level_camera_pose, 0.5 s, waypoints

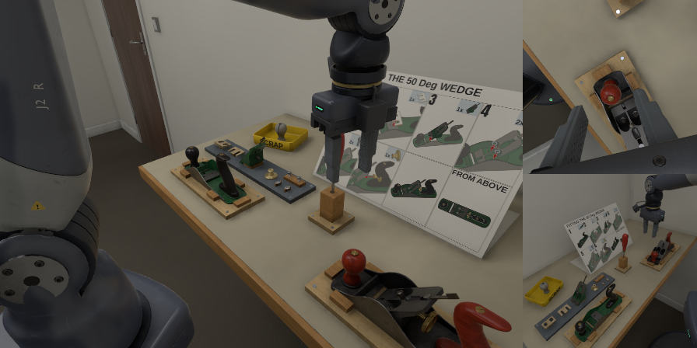R 117 252 424, 0 100 0, 91 0 41, 49. Base. Camera 464, -3 51 86, 100 7 0
R529563356500600500591500541049 B500500500

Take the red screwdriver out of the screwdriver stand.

R521552388500600500556500583057
